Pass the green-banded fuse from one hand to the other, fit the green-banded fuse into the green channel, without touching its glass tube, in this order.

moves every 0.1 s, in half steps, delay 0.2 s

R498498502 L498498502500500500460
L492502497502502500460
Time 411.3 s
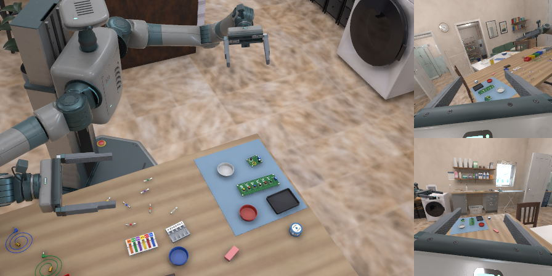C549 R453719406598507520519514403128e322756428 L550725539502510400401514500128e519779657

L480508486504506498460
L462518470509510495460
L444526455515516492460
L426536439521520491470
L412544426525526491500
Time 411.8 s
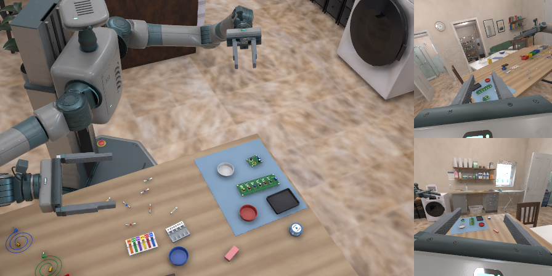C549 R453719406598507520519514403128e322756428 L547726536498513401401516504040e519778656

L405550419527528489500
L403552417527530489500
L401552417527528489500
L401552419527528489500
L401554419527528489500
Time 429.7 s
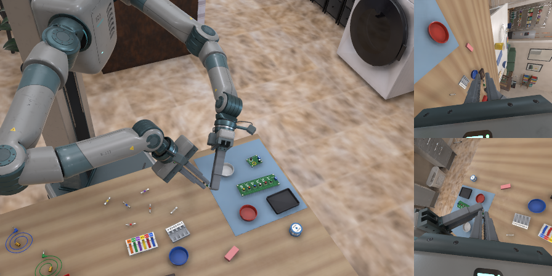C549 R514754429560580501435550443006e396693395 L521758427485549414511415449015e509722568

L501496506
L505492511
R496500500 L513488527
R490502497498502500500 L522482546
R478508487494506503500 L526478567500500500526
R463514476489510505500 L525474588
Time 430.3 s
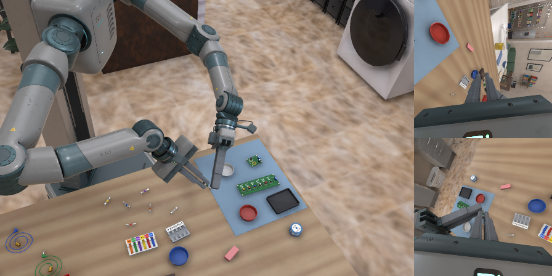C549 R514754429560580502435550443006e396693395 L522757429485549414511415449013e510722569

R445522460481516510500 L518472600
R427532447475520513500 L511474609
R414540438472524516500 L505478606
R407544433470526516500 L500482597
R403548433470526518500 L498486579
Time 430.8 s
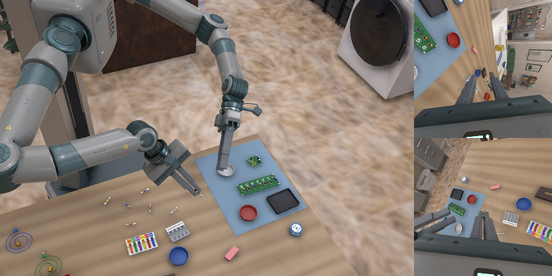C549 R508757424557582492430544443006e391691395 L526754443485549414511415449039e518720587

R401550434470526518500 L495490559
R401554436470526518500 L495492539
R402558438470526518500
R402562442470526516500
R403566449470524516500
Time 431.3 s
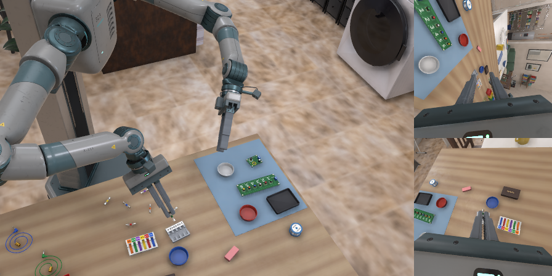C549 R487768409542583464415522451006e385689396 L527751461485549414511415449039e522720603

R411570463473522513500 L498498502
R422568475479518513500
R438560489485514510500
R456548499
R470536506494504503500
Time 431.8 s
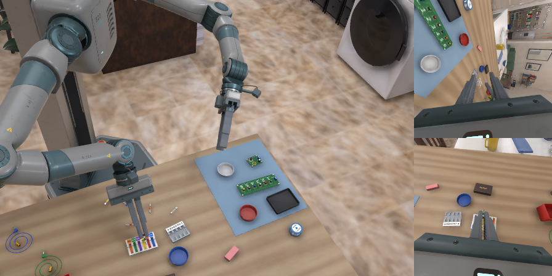C549 R468782399526577442407504463006e387692395 L527750462485549414511415449039e523720604

R485522508
R491512507
hold
hold
R499498504
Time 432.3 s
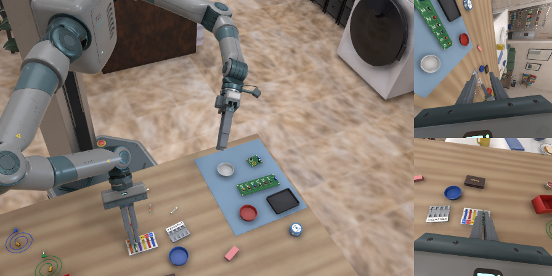C549 R462790399522575438406500467006e390696395 L527750462484549414511415449039e523720604

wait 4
R498500500
R498502500498498500500
R498508500
R498510500
R498510500498498500500
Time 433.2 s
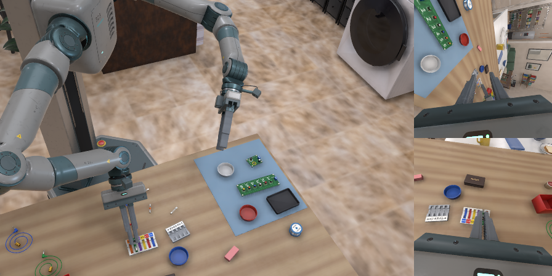C549 R462791399522575438406500467006e390696395 L527750462484549414511415449039e523720604

R498508502
hold
hold
hold
hold
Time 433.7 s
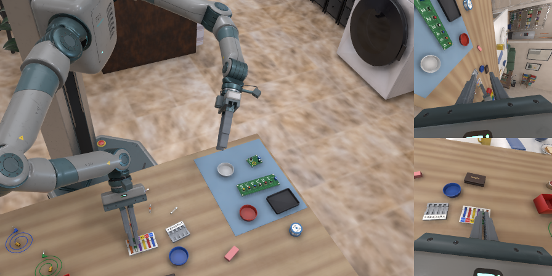C549 R462793399523574437406500465006e391698395 L527751462485549414511415449039e523720604

hold
R498498502500500498510
R498498502500500498505
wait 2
R500494502
R500484502
R500468500502500502529
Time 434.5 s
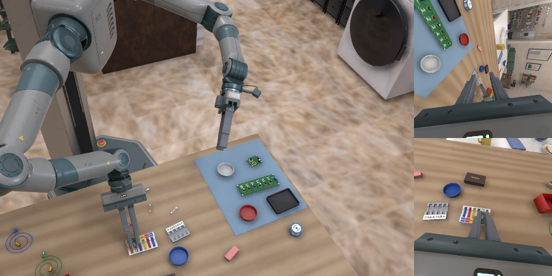C549 R461793399523574437406500465011e391698395 L527750462484549414511415449039e523720604

R498450500506500503500
R498432500515500506500
R498418500523500509500
R500416500528500511500
R498426500530500510500
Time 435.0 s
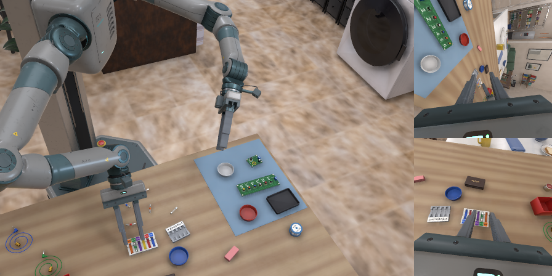C549 R462788398522576439406500465039e387693395 L527751462484549414511415449039e523720604

R498442502525500507500
R498458502519500506500e470484506
R500474502512500502500
R500486502
R500494502502500502500
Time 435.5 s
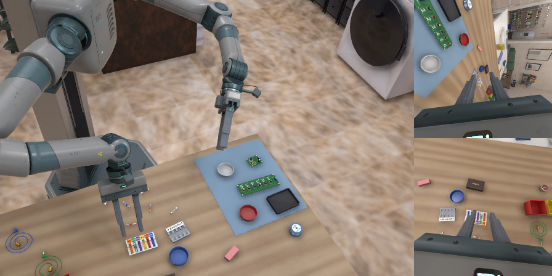C549 R462774398517587454406500465040e378683397 L527750462485549414511415449039e523720604

R498496502
hold
hold
hold
hold
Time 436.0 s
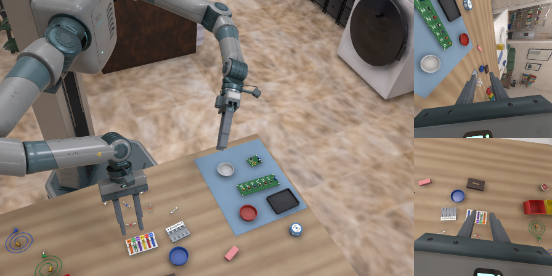C549 R462771398515589457406500465040e377683397 L527751462484549414511415449039e523720604

hold
hold
hold
hold
hold
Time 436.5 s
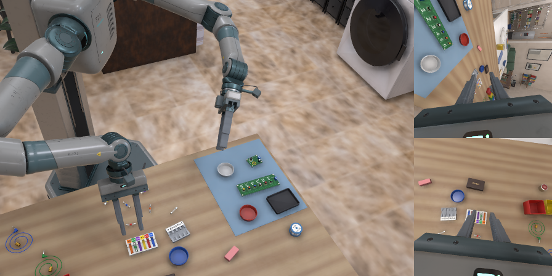C549 R462771398515589457406500465040e377683397 L527750462484549414511415449039e523720604

hold
hold
hold
hold
hold
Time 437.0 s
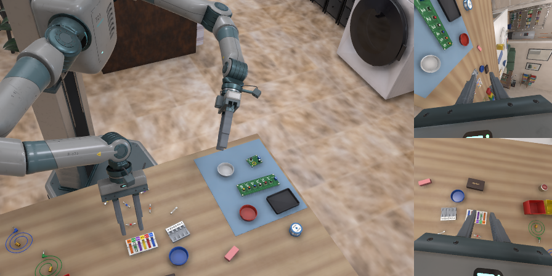C549 R462771398515589457406500465040e377683397 L527750462484549414511415449039e523720604

done
